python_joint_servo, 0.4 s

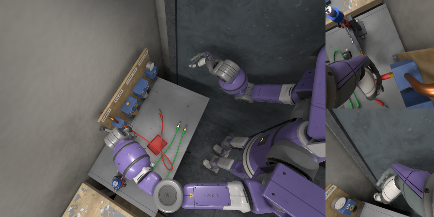R joints 42 2 -25 123 -23 -115 103, 495 -121 285, 71 31 -63, 26 -95 -17, 21, tips 15 29 124, 21 65 125, 4 65 125, -12 66 122. L joints 90 47 -92 56 101 -74 122, 570 312 140, 33 -69 -64, 26 -59 77, 0, tips 17 -39 107, 19 -55 109, 6 -45 62, -10 -43 56. Torso joints 541. Base. Camera 262 313 971, 28 -21 -94, -78 -62 -9
right.servo_j([0.737, 0.042, -0.428, 2.145, -0.408, -2.011, 1.805])
right.gripper.move(0.021)
right.move_thumb(0.015, 0.029, 0.124)
right.move_index(0.021, 0.065, 0.125)
right.move_middle(0.004, 0.065, 0.125)
right.move_ring(-0.012, 0.066, 0.122)
left.servo_j([1.571, 0.812, -1.601, 0.979, 1.757, -1.299, 2.131])
left.gripper.move(0.000)
left.move_thumb(0.017, -0.039, 0.107)
left.move_index(0.019, -0.055, 0.109)
left.move_middle(0.006, -0.045, 0.062)
left.move_ring(-0.010, -0.043, 0.056)
torso.move(0.541)
base.move(0.000, 0.000, 0.000)

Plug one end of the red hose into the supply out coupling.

right.servo_j([0.740, 0.040, -0.428, 2.132, -0.407, -2.004, 1.807])
right.move_index(0.021, 0.065, 0.126)
right.move_middle(0.004, 0.066, 0.125)
left.servo_j([1.570, 0.782, -1.598, 0.917, 1.756, -1.296, 2.100])
left.move_thumb(0.024, -0.070, 0.077)
left.move_index(0.027, -0.023, 0.077)
